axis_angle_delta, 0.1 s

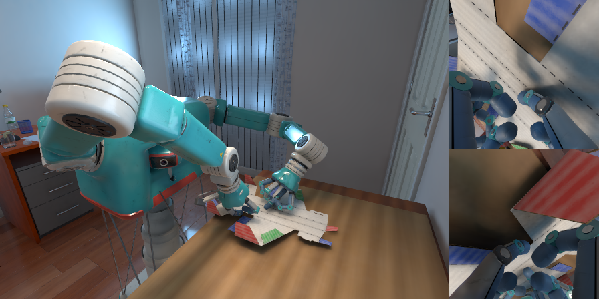R 365 -19 826, 2 44 -90, 4 90 44, 6, tips 0 0 123, 19 0 91, 0 19 91, -19 0 91. L 421 51 821, -42 -50 -75, 15 78 -61, 5, tips 0 0 123, 19 0 91, 0 -19 91, -19 0 91. Base. Camera 615 -522 1220, -48 81 -34, 87 50 -3

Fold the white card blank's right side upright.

right position: 0.0 0.6 -0.4; rotation: -0.97 0.24 0.10 0.5; gripper: 0.6; index: 0.1 0.0 0.0; middle: 0.0 0.0 0.0; ring: 0.0 0.0 0.0
left position: -0.1 0.2 -1.0; rotation: 0.93 0.29 0.22 0.9; gripper: 3.1; thumb: 0.0 2.5 0.8; index: 0.0 0.0 0.0; middle: 0.0 0.0 0.0; ring: 0.0 0.0 0.0
base: 0.0 0.0 0.0
